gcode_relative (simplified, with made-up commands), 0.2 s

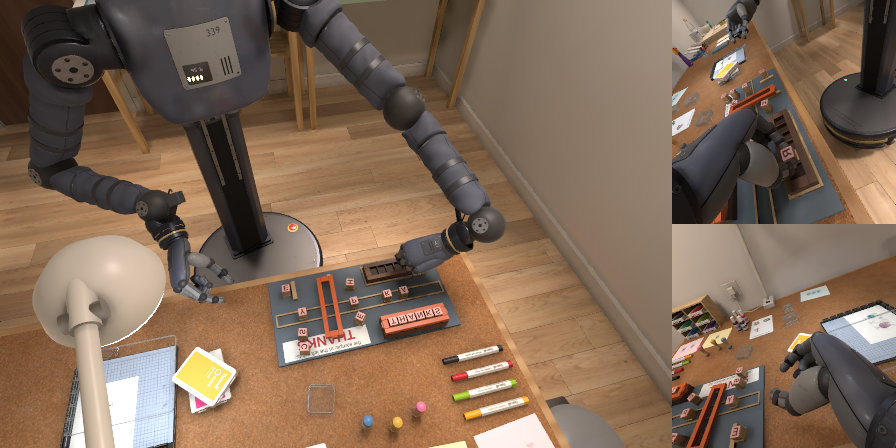R 439 -149 124, 54 61 -58, 75 -66 0, 15, tips 15 26 124, 15 67 125, 6 43 74, -10 40 66, -21 39 60. L 538 264 50, -23 1 -97, 26 96 -5, 5, tips 16 -33 124, 16 -61 125, 7 -45 63, -10 -43 56, -22 -42 51. Base. Camera 864 -123 811, -53 30 -79, 49 87 0

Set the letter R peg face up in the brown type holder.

T1 G91 G1 X0.0 Y0.0 Z0.0 A0.0 B0.0 C0.0 S14.3
T2 G91 G1 X0.6 Y-0.1 Z-2.2 A1.0 B0.2 C0.0 S0.0
